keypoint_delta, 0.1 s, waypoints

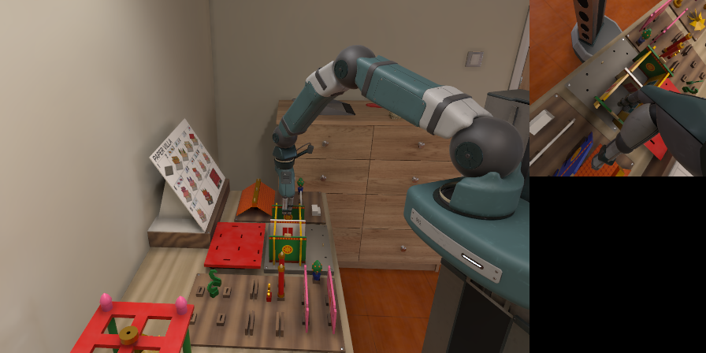R 72 615 1171, 0 79 62, -3 62 -79, 96, tips 15 -10 124, 21 104 125, 4 104 125. Base. Camera 745, 0 42 91, 100 1 0

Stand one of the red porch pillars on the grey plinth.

R501500500497501500499501500t500498500i500502500m500502500 B500500500
